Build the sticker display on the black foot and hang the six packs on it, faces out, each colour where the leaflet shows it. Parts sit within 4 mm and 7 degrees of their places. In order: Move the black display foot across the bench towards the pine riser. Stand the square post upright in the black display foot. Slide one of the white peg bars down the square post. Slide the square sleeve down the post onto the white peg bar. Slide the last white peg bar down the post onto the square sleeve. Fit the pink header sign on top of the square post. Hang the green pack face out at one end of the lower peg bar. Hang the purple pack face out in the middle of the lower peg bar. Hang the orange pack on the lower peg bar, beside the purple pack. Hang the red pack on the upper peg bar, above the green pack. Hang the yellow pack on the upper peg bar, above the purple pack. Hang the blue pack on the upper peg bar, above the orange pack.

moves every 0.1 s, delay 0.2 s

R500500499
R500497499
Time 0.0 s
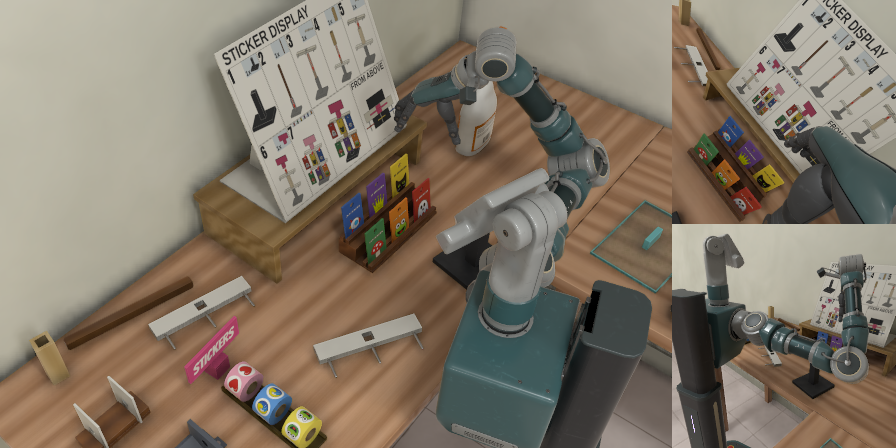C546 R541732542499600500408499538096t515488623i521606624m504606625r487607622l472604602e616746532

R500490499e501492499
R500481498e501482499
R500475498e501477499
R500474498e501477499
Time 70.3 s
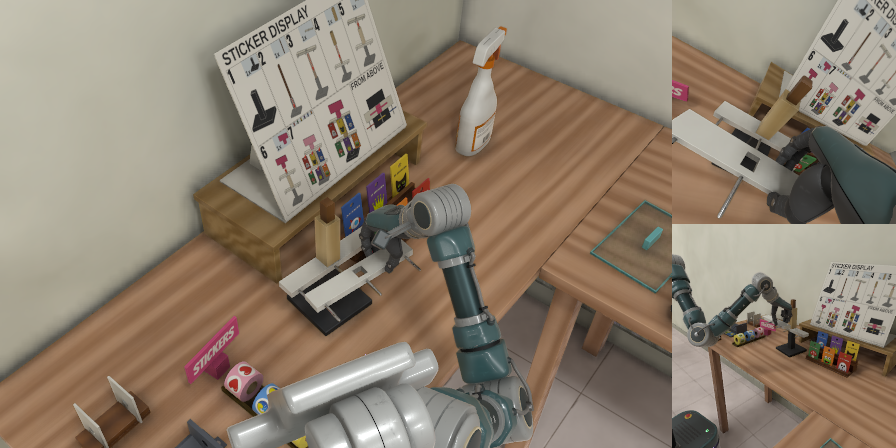C546 R516748477494600498441498580032t515522624i523569626m507569625r490541557l478541552e558753401

R490451518500497500500
R492460515500498499500
R495471510
R498484504501499500500
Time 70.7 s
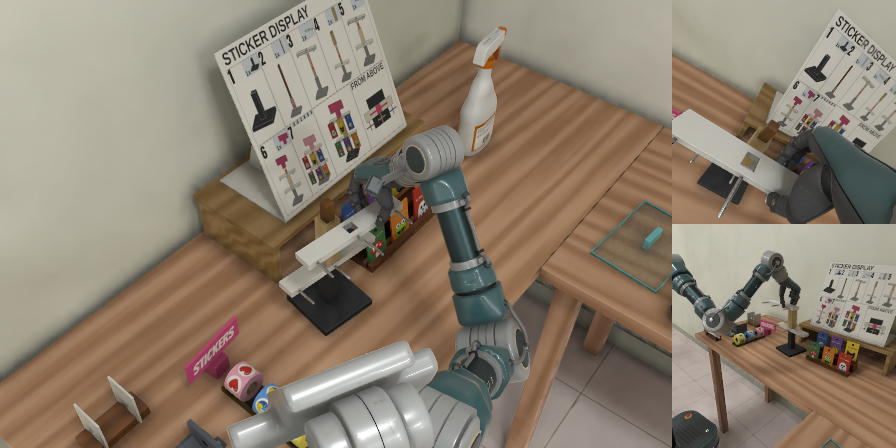C546 R511727485495600497436499577032t515522624i523569626m507569625r490542556l478542551e557737417

hold
hold
hold
hold
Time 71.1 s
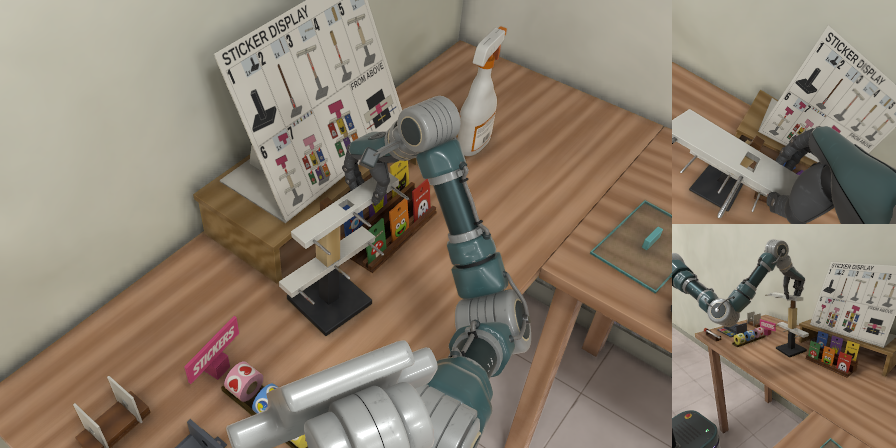C546 R510720488496600498434499576032t515522624i523569626m507569625r490542556l478542551e556730422

hold
hold
R501500498
hold
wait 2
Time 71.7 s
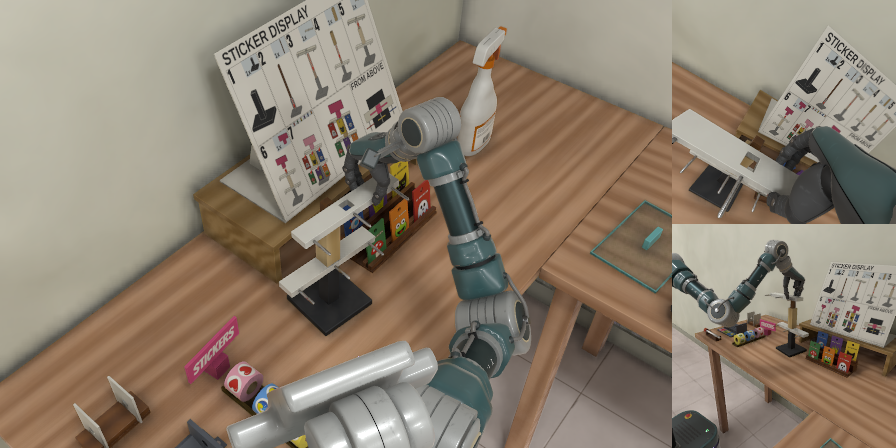C546 R510720488495600498435499576032t515522624i523569626m507569625r490542556l478542551e556730422

R492500507499500502500
R485502516498500503500
R481505522498500504500
R483506520499500504500
R489507513
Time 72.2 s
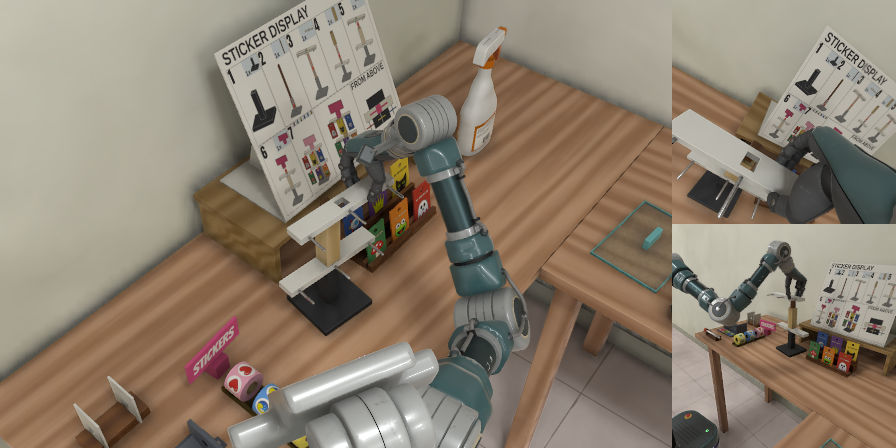C546 R506721493493600496434499576032t515522624i523569626m507569625r490542556l478542551e555727424

R495506505
R499506500
R500507499
R500507499
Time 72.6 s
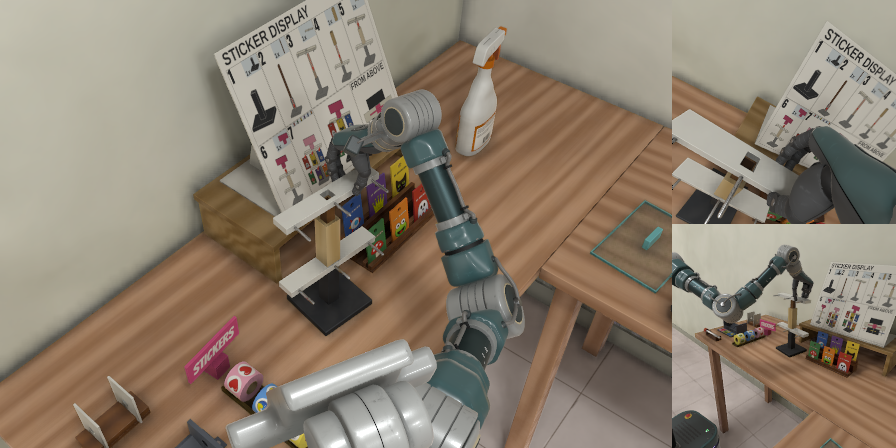C546 R501724498490599495434497576032t515522624i523569626m507569625r490542556l478542551e553727425

R500506498
R500503497
hold
R501499498
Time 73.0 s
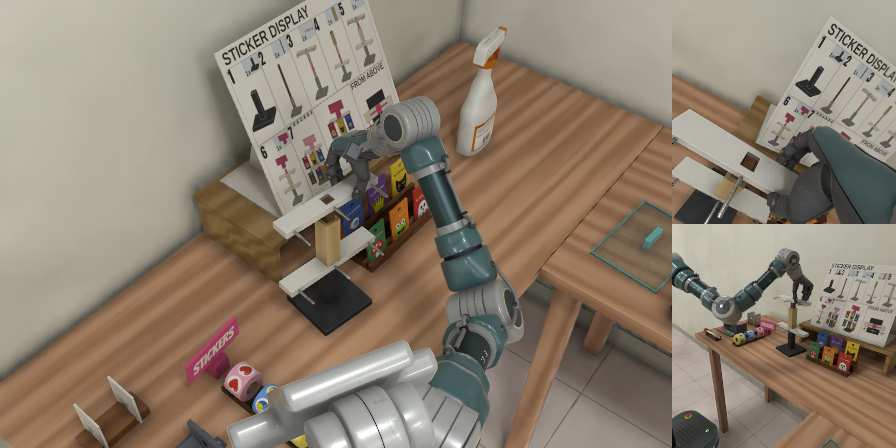C546 R501727498490599495435497576032t515522624i523569626m507569625r490542556l478542551e553728424

hold
R501501498m499485495r500501500
R500508498
R500516498500500501500
R500518498
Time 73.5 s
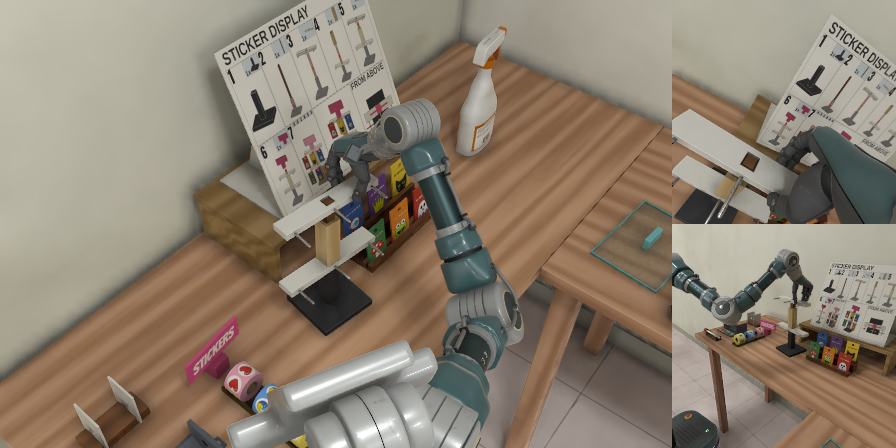C546 R501727498490599495435497576032t515522624i523569626m506569625r490542556l478542551e553729424

R500514498
R500507498
hold
hold
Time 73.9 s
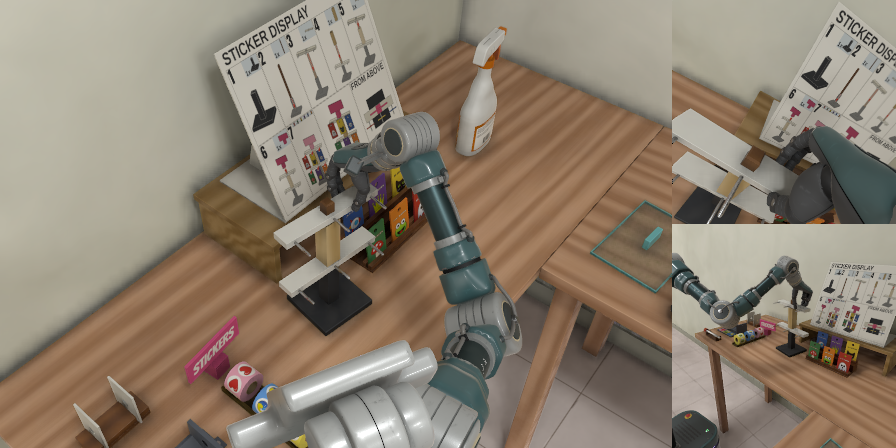C546 R501734498489599495435497576032t515522624i523569626m506569625r490543556l478542551e553733422

hold
R501500498t501516496i500492498m500492498
R501501498t499500500i500499500m500499500
R500502498t500499500i500501500m500501500
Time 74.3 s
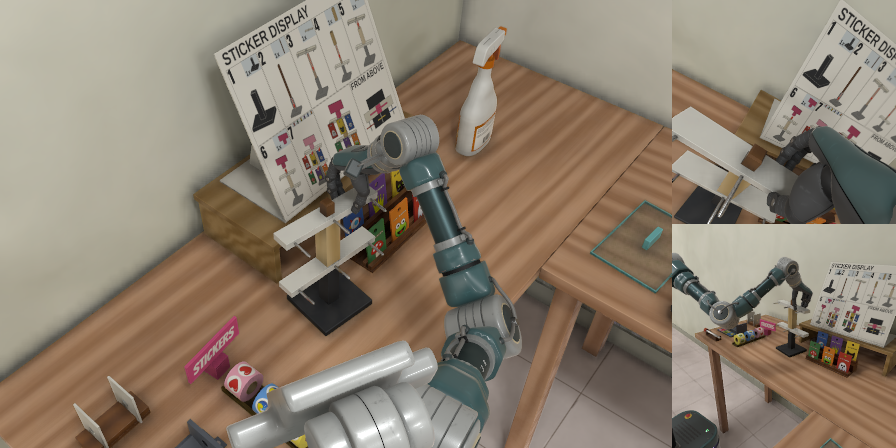C546 R501735498489599495435496576032t515522624i523569626m506569625r490543556l478542551e553734422

Rt500499500i499502500m500502500
R500500499t500499500i500503500m500502500
Rt500498500i500503500m500503500
Rt500493500i500508500m500508500r500500503l501498502
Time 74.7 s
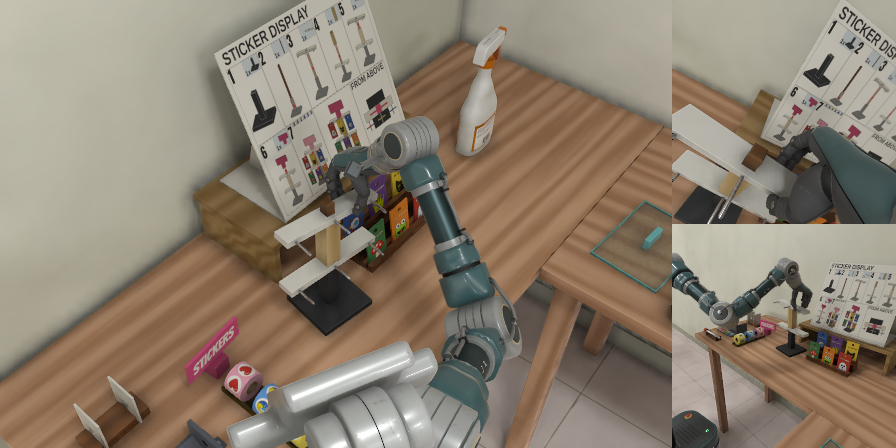C546 R501735498489599495435496576036t515520625i523571626m506571626r490543556l478542551e553734421

Rt500491500i500510500m500510500r500499504l501498503
Rt500493500r500497505l501498506
Rt500497500r500498505
Rr500500504
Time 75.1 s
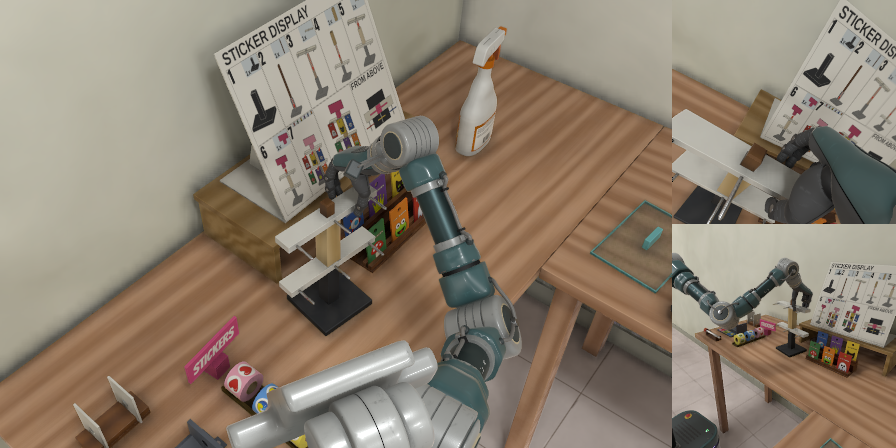C546 R501735498489599495435497576049t515514625i523578626m506578626r490542558l479540553e553734421

Rr500501503l500500502
Rr500500502l500500502
R501499498r500500502
hold
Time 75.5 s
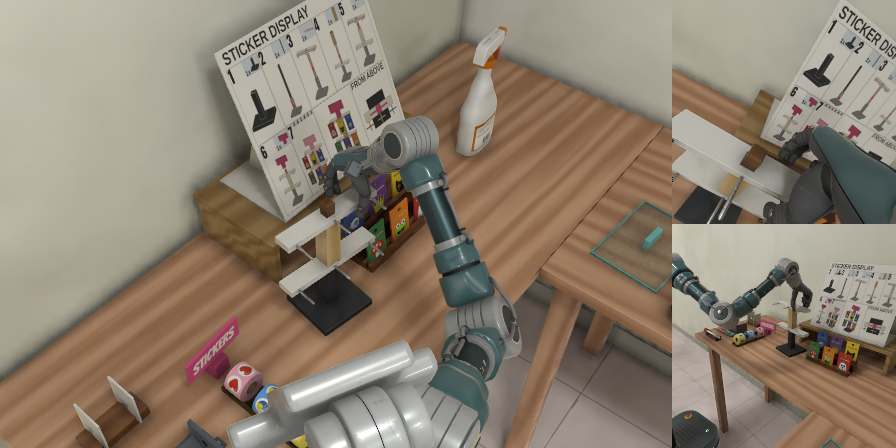C546 R501735498489599495435497576056t515511625i523582626m506582626r490541564l479539558e553734421

Rr500499501
Rr500499501
hold
R502492499t500505500i501495500m500494500
R505481500t500511500i501489500m500488500
R512473501t500512500i500488500
R520474500t501507499i499497499m500496499r500500499
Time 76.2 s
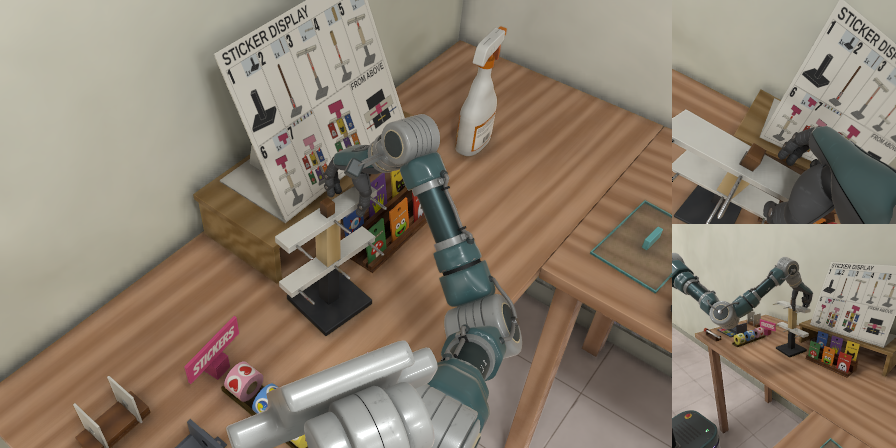C546 R502734498489599495435497576051t515513625i524580626m506579626r490540566l479539559e553733422

R518478496500499500500t501500500i500498500m500498500r500501500
R506482490t500500499i500498500m500498500
R488484481502498499500t501512498i500491499m500492498r500500499l500500499
R471484472503496499500t500501500i500498500m500499500r500499500l501500500
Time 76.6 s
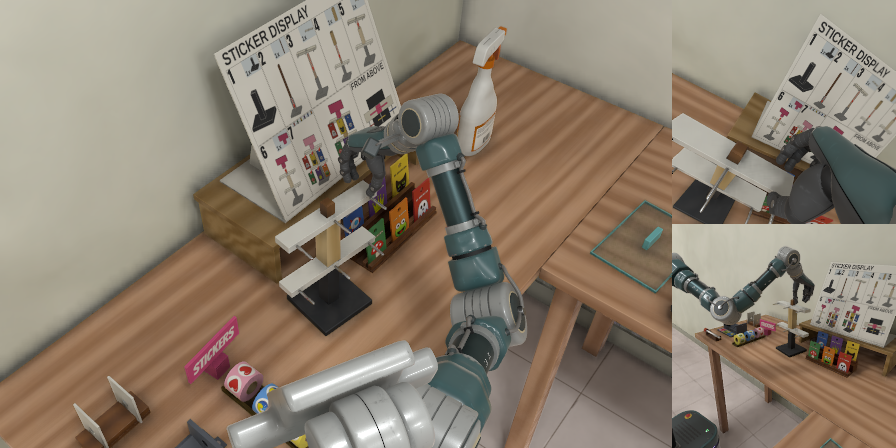C546 R508724498489599495434496575035t515521624i524572625m506571625r490540566l479539559e555728424

R460487465502495499500t500505499i500497499m500498499
R455493462502495499500t499496501i500503500m500504501r500500501l500500501
R454501461502496499500i500502500
R454509462502496499500
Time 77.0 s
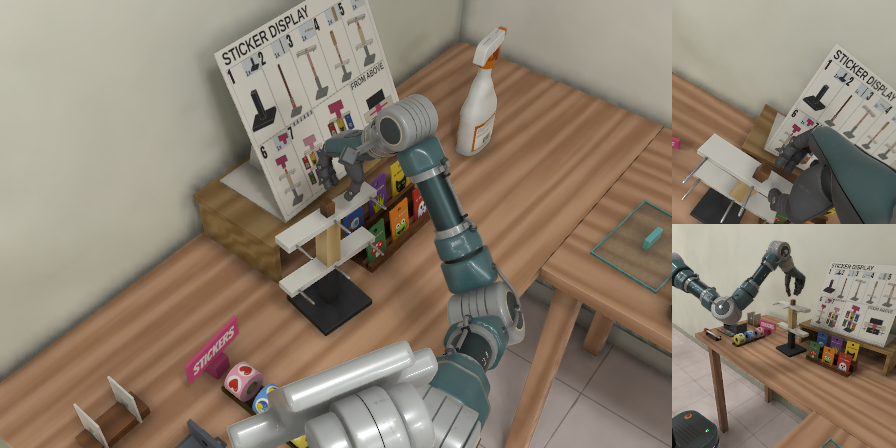C546 R496719487491600498430495572026t515527623i524567625m506568625r490540566l479539559e554728424

R455516464501496499500
R456524467501495499500
R458530470501496499500
R460534472501496499500
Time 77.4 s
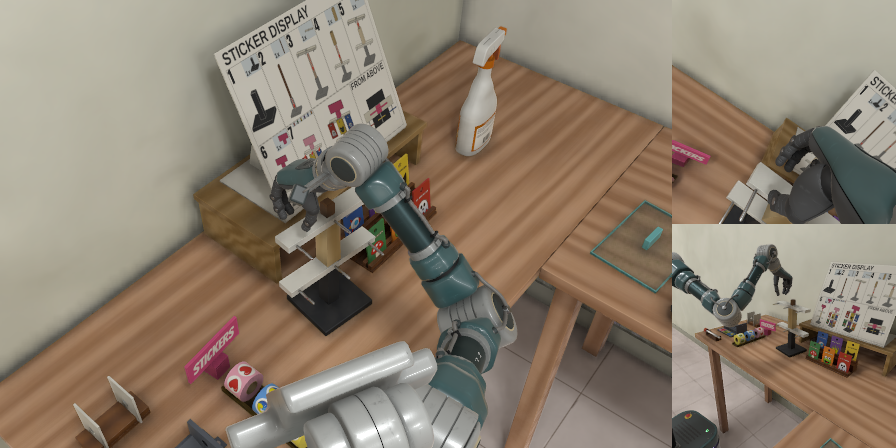C546 R478723472493600500426495567030t515524624i524569625m506570625r490540566l478539560e551731424

R462537474501496499500
R463540476500496499500
R464543478500497499500
R466545480500497499500
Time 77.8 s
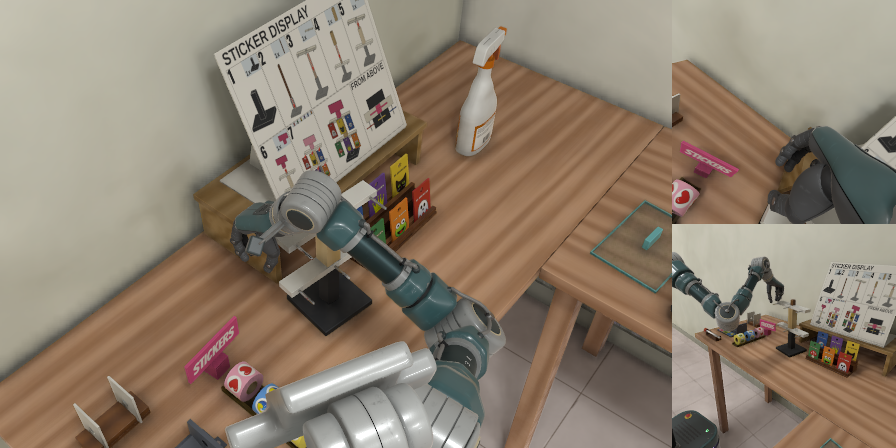C546 R462738462496600502422496563030t515524624i524570625m506570625r490540566l478539560e547737422

R467546481500497499500
R468546482500497499500
R472542484500497499500
R479534487500498499500
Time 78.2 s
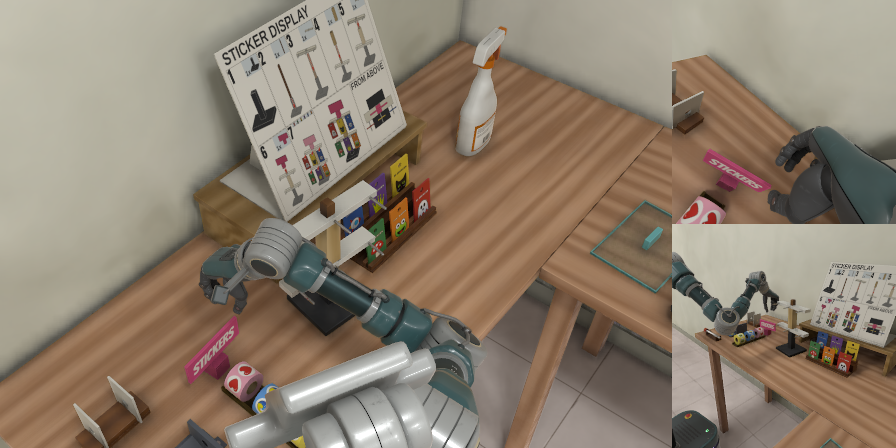C546 R447757454498600501420498560031t515524624i524570625m506570625r490540566l478539560e540745418

R487521492
R495509496
R499501498
hold
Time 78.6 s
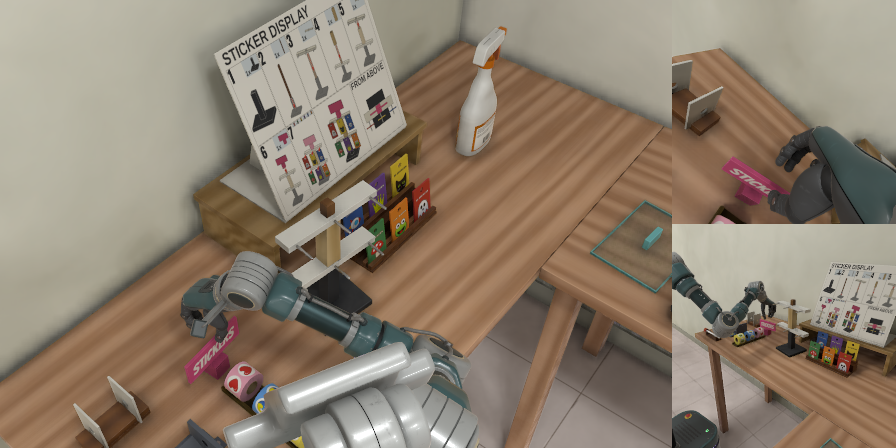C546 R439769450499600501418499558031t515524624i524570625m506570625r490540566l478539560e535751414

hold
R500510499t500505500i500496500m500495500
R500521499500499500500
R501525499i500496500m500495500
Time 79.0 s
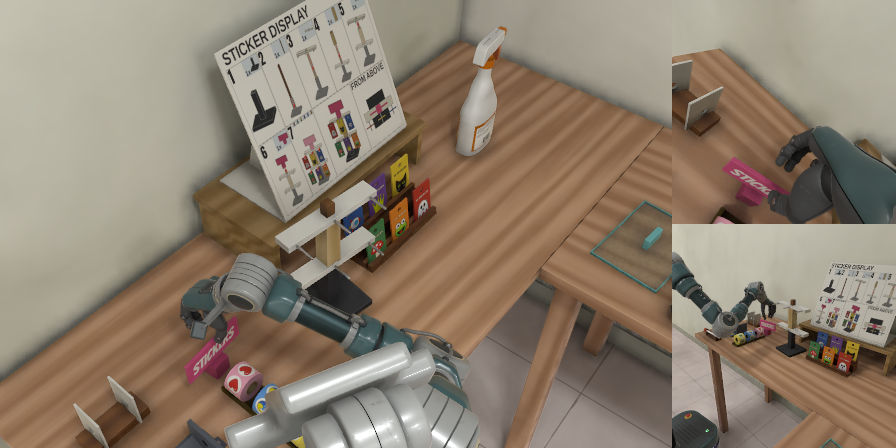C546 R440769450499600501418499558030t515524624i524569625m506570625r490540566l478539560e535751414

R501520499t500503500i500496500m500496500
R501512498t500503499i500499500m500498499r500500499
Rt501513496i499495498m500494497r500500497l501500498
Rt500501500i500499500m500499500r500500499l501500500
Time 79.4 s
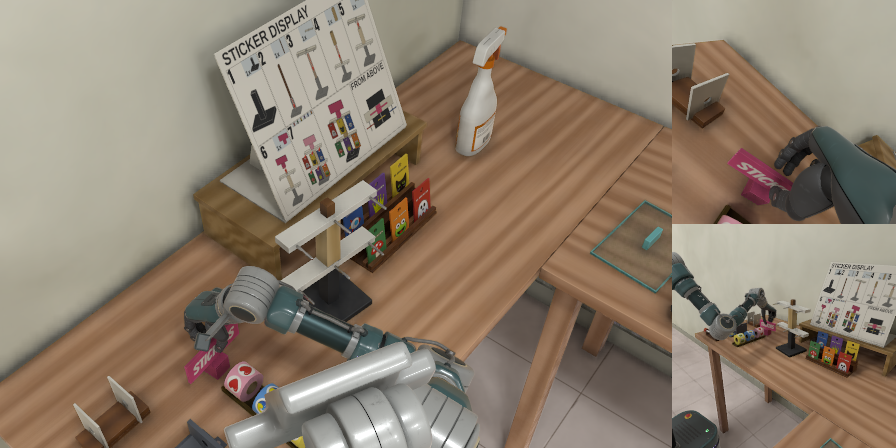C546 R440778450499600501418499557019t515530624i524564625m506564625r490540566l478539560e536753411

Rt501508498i499496499m500495499r500500499l501500499
Rt501506498i500496499m500496499r500500497l500500497
R500499499t501514495i499492498m500492497l500500497
Rt501512496m500494498
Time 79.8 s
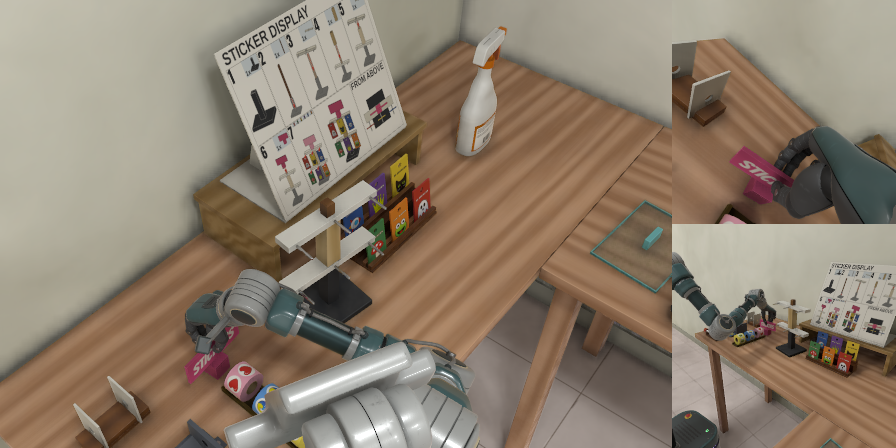C546 R440779450499600501418499557009t516537622i523561624m506560624r490540565l479539559e536753411

Ri499494499m499494498r500500497l501501498
R500497499t501511496i499493498m499494498l501501498
R501486500t501512496i499492498m499493497r500500497l501501498
R503472503501501501500m500493497r500501497l500500498
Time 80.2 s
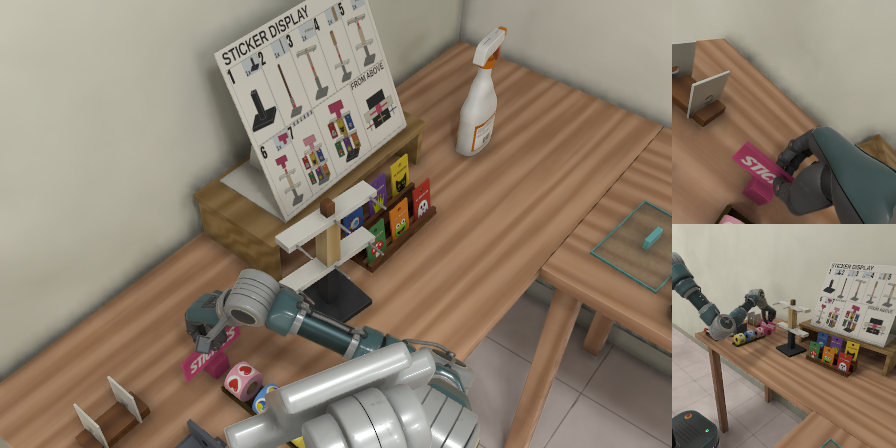C546 R440779450499600501418499557002t516541622i523558624m506557624r490540561l479540555e536753411

R508459512502503504500t501513495l500500498
R514453520503505506500i499491497m500492497l500500498
R518450525504506507500r499501499l500501498
R519450526504506507500
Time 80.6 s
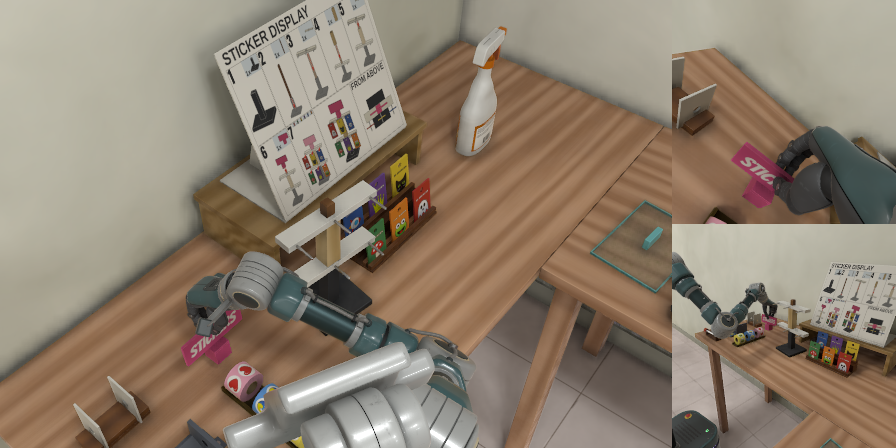C546 R441767453496600502420495559001t516541622i523558625m506557624r490541558l479540553e537751413

R519451527503506506500
R520451527503505505500t501514495r500501499l500501500
R522452528502505504500
R524452528501505503500
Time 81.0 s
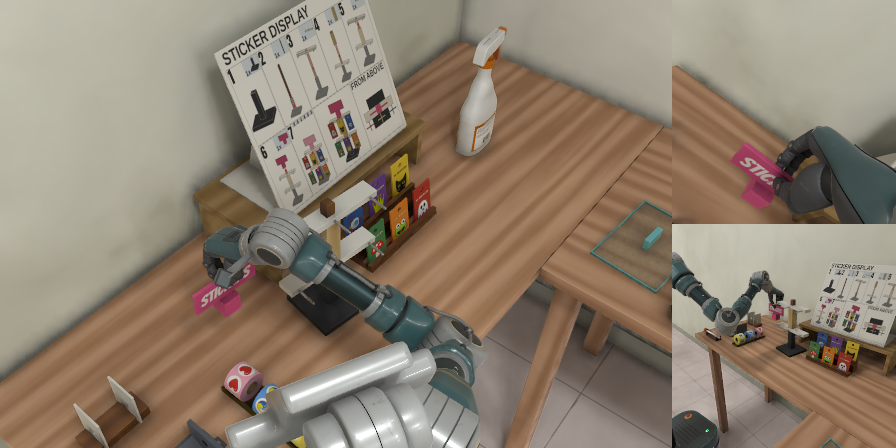C546 R450745467486599508426484566001t516541622i523557625m506556624r490542557l478541551e541742420

R525453528500504502500
R527454527500504501500
R529456526500503500500
R531457525499503499500
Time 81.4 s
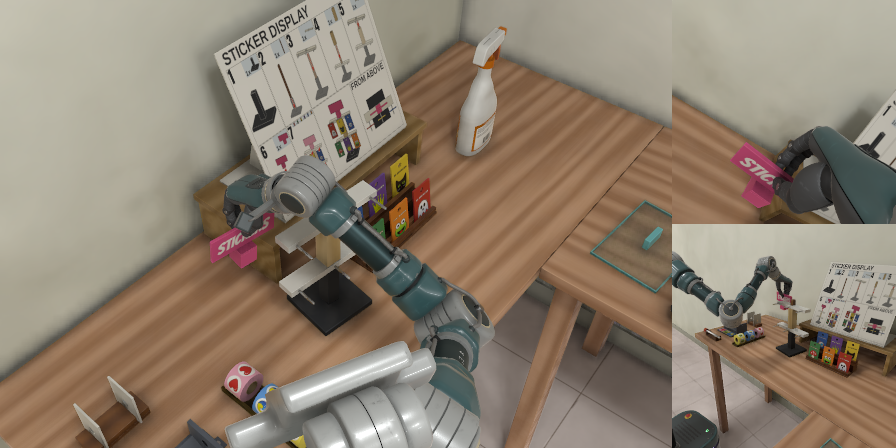C546 R458728477483598509431482570001t516541623i523557625m506556624r490542556l478542551e542735424

R535459524498503497500
R539461523498503496500
R543465520498502496500
R547471517497502495500
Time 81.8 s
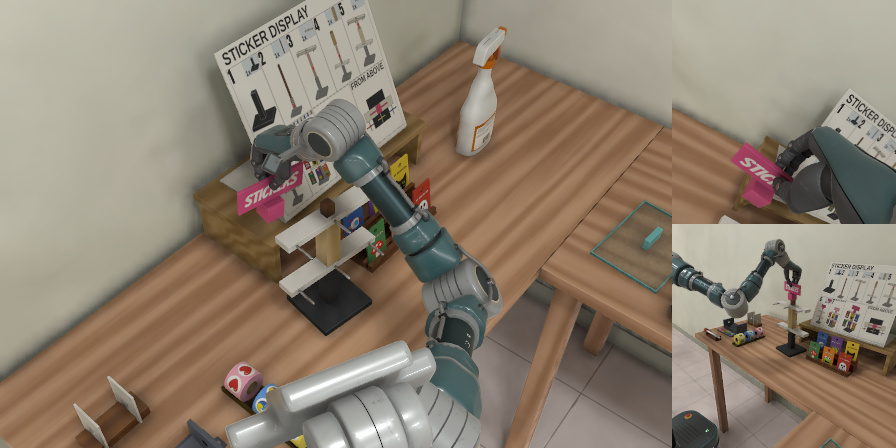C546 R471711488486599508433485573001t516541623i523557625m506556624r490542556l478542551e545723430

R549483513496502494500
R547493510496501494500
R539504506497500494500
R530508503498500495500
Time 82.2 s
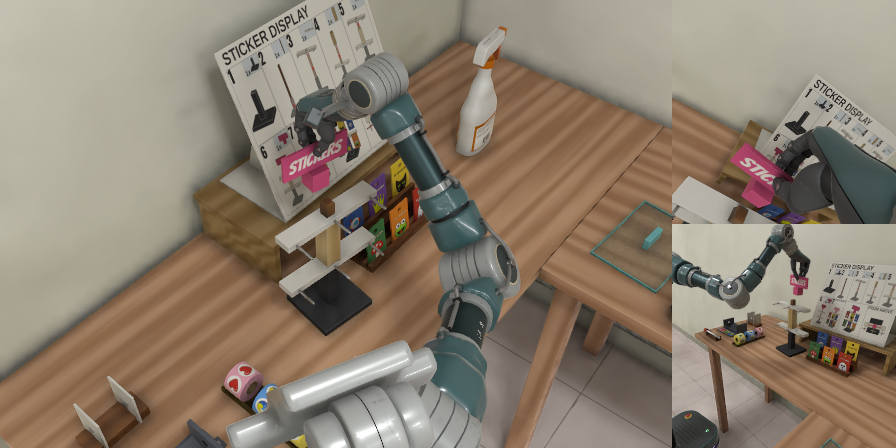C546 R493702496494600503434494575001t516541623i523557625m506556624r490542556l478542551e551711432

R517508501
R506502499499501498500
R500499498
hold
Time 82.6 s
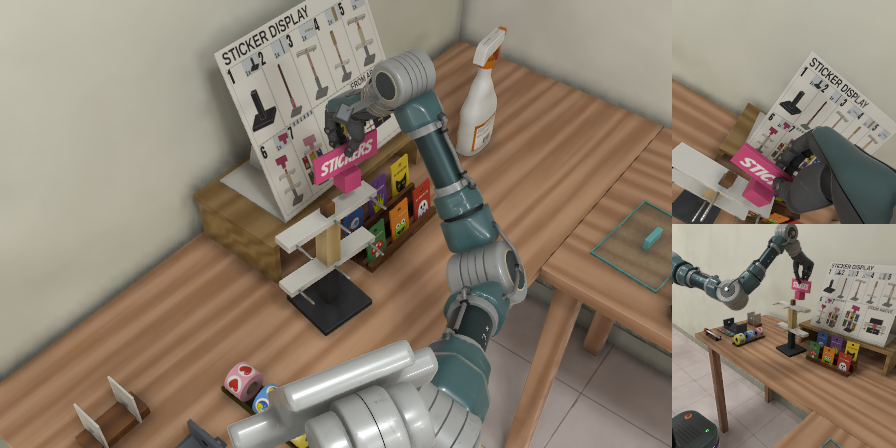C546 R501705498498600501434498575001t516541623i523557625m506556624r490542556l478542551e553713431

R499499496501499500500
R493500489502498501500
R486500480503497503500
R482500476503497503500
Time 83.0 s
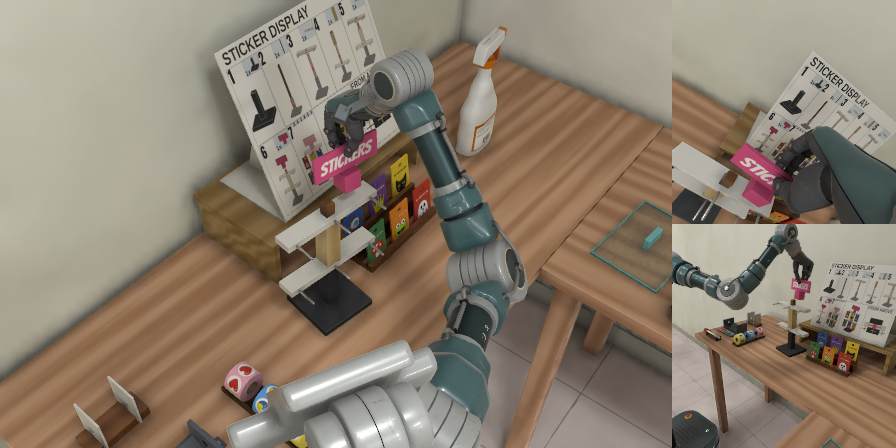C546 R501705497499600501434499575001t516541623i523557625m506556624r490542556l478542551e553712431

R483501477503496503500
R489504486
R495507495
R499507501t501515494i498490496m499491496r500501499
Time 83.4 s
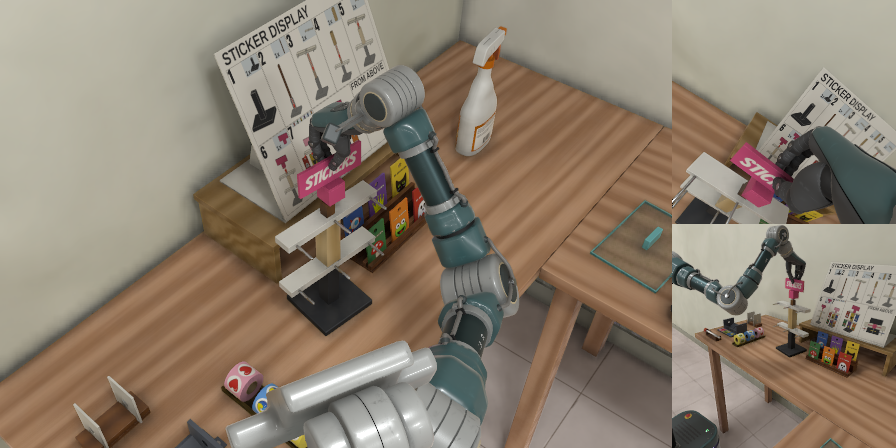C546 R494705489495600505431493572001t516541623i523557625m506556624r490542556l478542551e551719430

R500507501
R500506499
R500506497
hold
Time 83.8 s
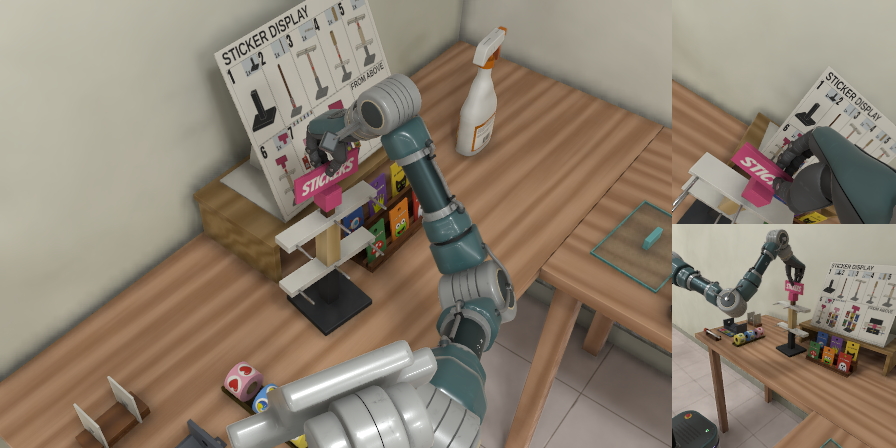C546 R493709490495600505431493572001t516541623i523557625m506556624r490543556l478542551e550722429

hold
hold
R501504498501498500500
R501509498
R500511498500498500500
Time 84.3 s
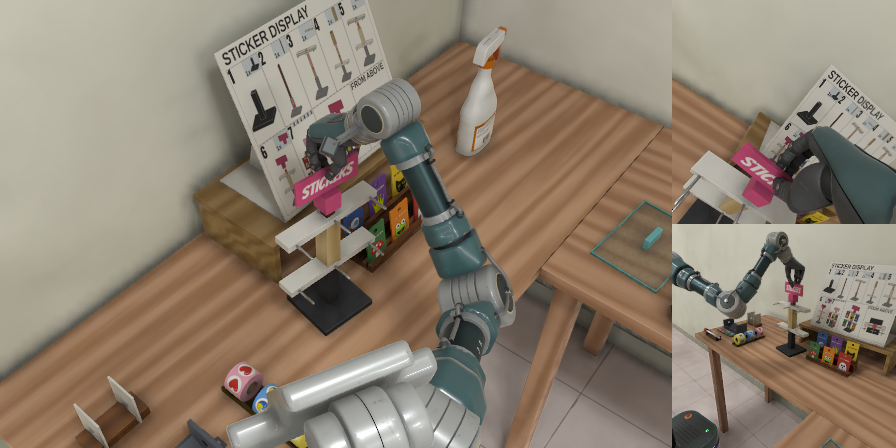C546 R493710489495600505431493572001t516541623i523557625m506556624r490543556l478542551e550723428

R500508498
R500504498
hold
hold
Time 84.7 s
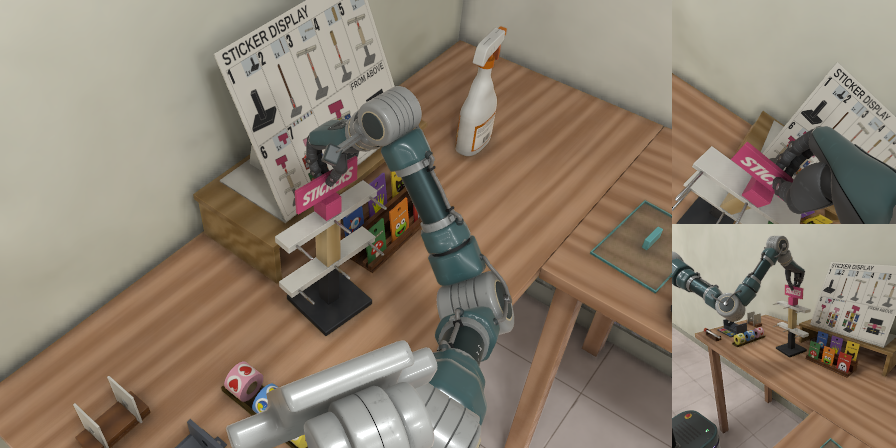C546 R493714489494600505429492570001t516541623i523557625m506556624r490543556l478542551e550726427

R500500499t500508497i500495498m500496498
R500501499500499500500t499500500i500499500m500499500
Rt500499500i500501500m500501500
Rt500499500i499502500m500502500
Rt500499500i500503500m500503500
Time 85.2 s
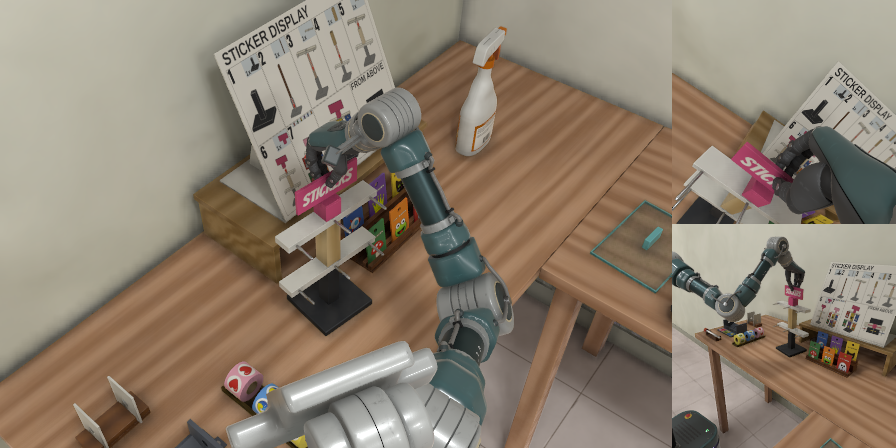C546 R493714489494600505428492569002t516540623i523558625m506556625r490543556l478542551e550727427

Rt500498500i500503500m500503500
Rt500491500i501507500m500507500r500499504l501498502
Rt500491501i501505500l500499503
Rt500492501m500505500r500498507l501498506
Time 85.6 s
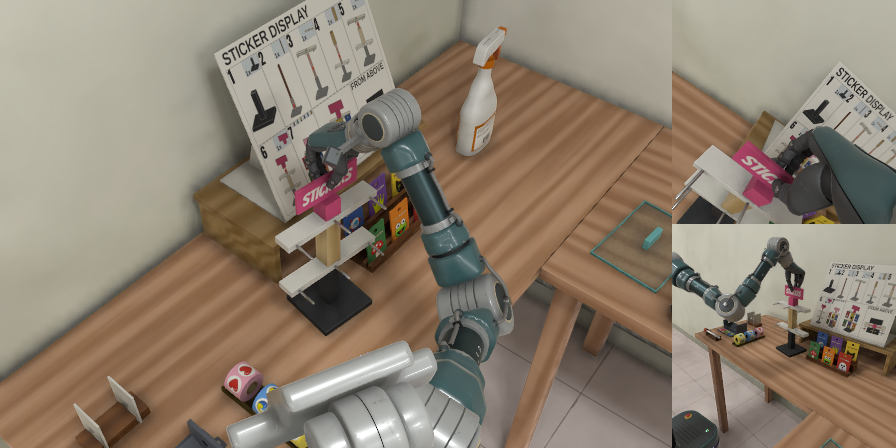C546 R493715489494600505428493569007t516538623i523561625m506559625r490543556l478542551e550727427

Rl500500504
R501497498m501501501r500500504l500499502
R501488498i500501501r500500502l500500502
R501478498r500500502
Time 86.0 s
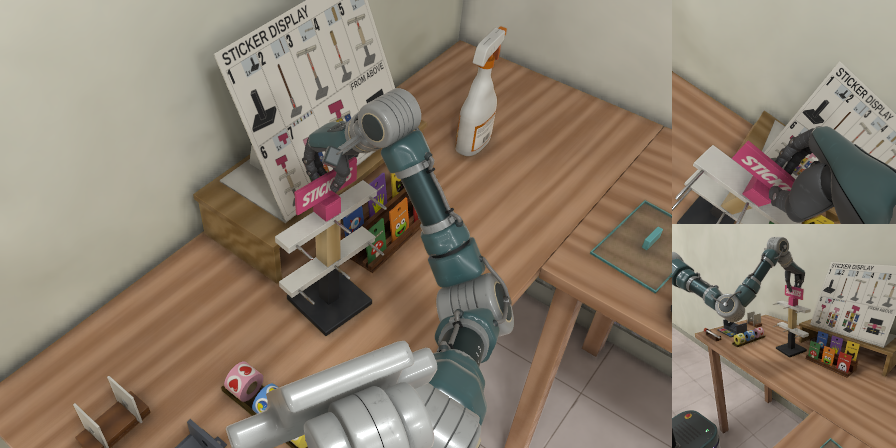C546 R493715489494600505428493569022t515529624i524565625m506565625r490541562l479540556e550727427

R500474498t500499500
R500477498r500500502l500500501
R500486498r500499501
hold
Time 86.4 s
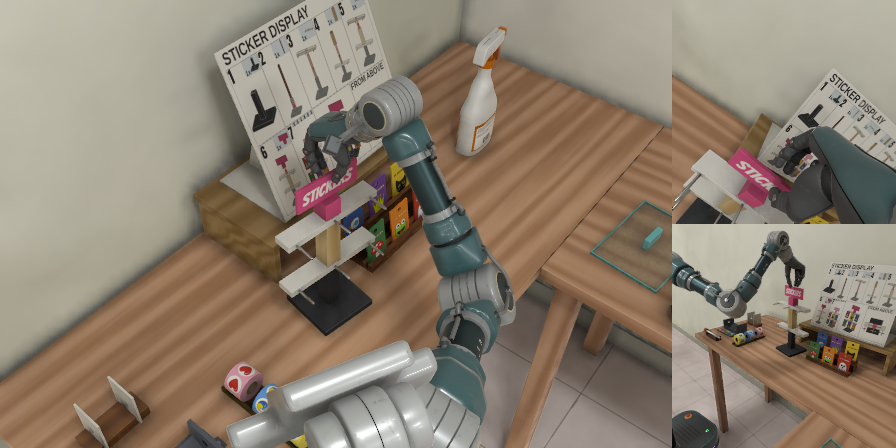C546 R493708489495600505428493569023t515528624i524567626m507566626r490541565l478540558e550722429

Rl501499501
hold
R501499498
Rt500496501i500506501m499497497
Rt499484502i498518502m498485486
Rt500470501i497531500m499479469
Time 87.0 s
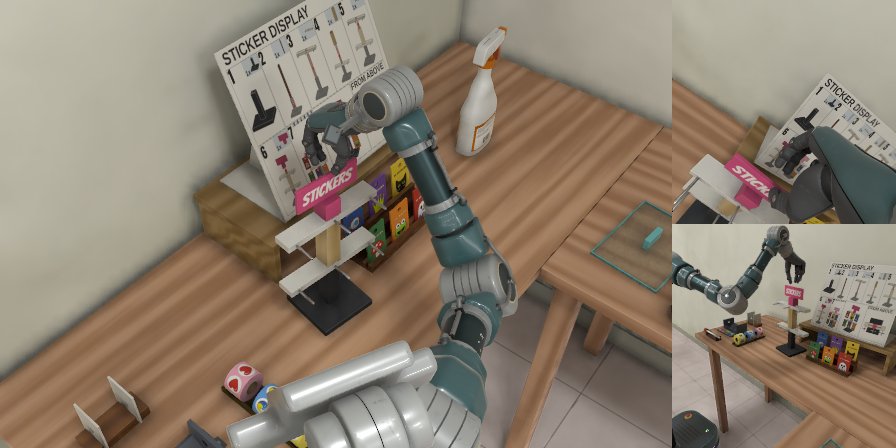C546 R493705489494600505428493569024t515527624i524567626m507566626r490540566l479539560e550719430

Rt500467498i494531497m500481460
Rt500475497i494522496m501491467
Ri495510497m501500481
Rm501501491
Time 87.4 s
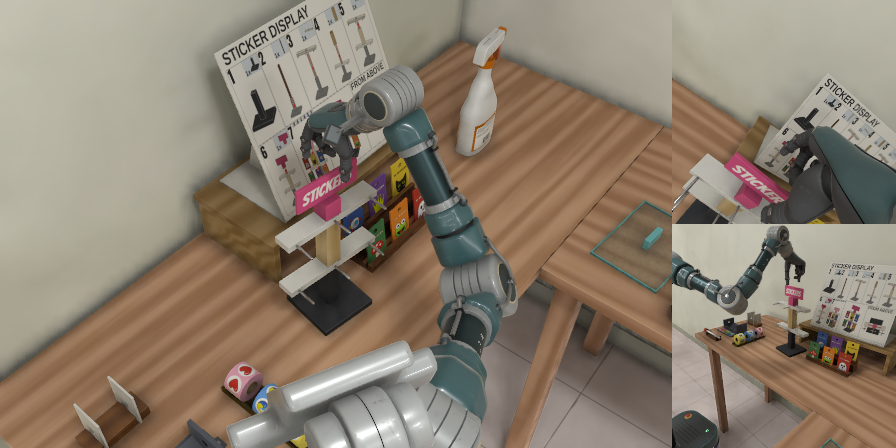C546 R493705489494600505428493569060t515497625i519599626m505543589r490540566l479539560e550719430

hold
Rm500500498
B499498499
B499494498
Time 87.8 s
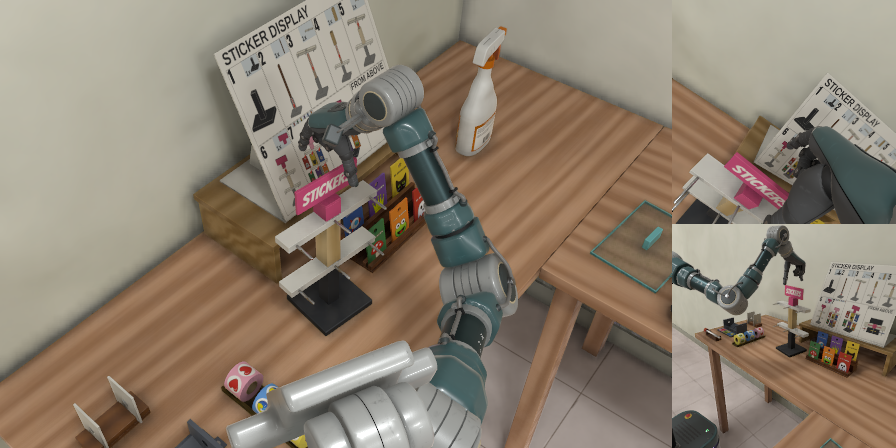C546 R493705489494600505428493569071t515488623i516605624m506544575r490540566l479539560e550719430

B497489497
B496484495
B495480493
B494476492
